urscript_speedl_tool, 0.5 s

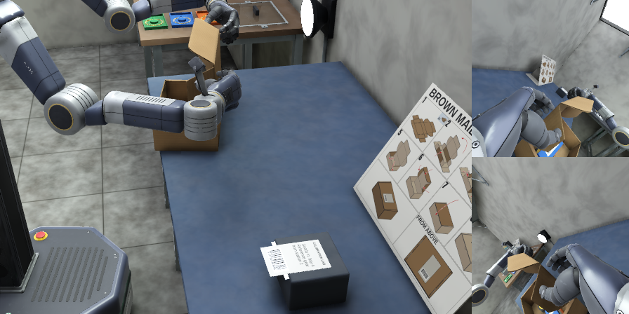R -58 597 1227, -43 23 87, 89 -7 45, 40, tips 15 19 124, 21 74 126, 4 74 125, -12 75 122, -28 77 109. L -60 598 1541, -43 24 -87, -89 6 45, 40, tips 15 -19 124, 21 -74 125, 4 -74 125, -12 -75 122, -27 -77 109. Base. Camera 1638, 0 55 83, 100 0 0

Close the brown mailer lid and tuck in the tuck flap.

speedl(in_tool([0.000, 0.000, 0.000, 0.01, 0.00, 0.01]), a=5) # right
rq_move(149) # right
set_thumb([0.000, 0.000, 0.000]) # right
set_index([0.000, 0.000, 0.000]) # right
set_middle([0.000, 0.000, 0.000]) # right
set_ring([0.000, 0.000, 0.000]) # right
set_little([0.000, 0.000, 0.000]) # right
speedl(in_tool([0.001, 0.001, 0.000, 0.00, 0.00, 0.00]), a=5) # left
rq_move(150) # left
set_thumb([0.000, 0.000, 0.000]) # left
set_index([0.000, 0.000, 0.000]) # left
set_middle([0.000, 0.000, 0.000]) # left
set_ring([0.000, 0.000, 0.000]) # left
set_little([0.000, 0.000, 0.000]) # left
set_base([0.000, 0.000, 0.000])
